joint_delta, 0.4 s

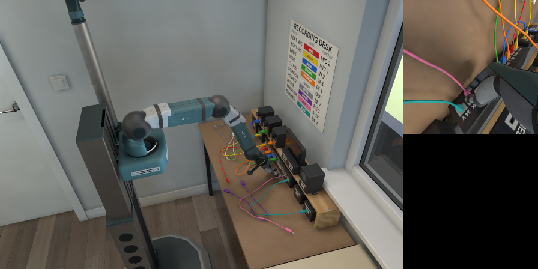R joints -8 86 73 -19 -92, 701 52 41, 60 -53 -60, 26 84 -48, 0, tips 7 36 124, 16 55 126, 6 46 62. Torso joints 802. Base. Camera 164 -1003 1219, 12 79 -60, 97 -21 -9

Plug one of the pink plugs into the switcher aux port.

R503506480513498500t505510498i502490496m500500500 B500500500
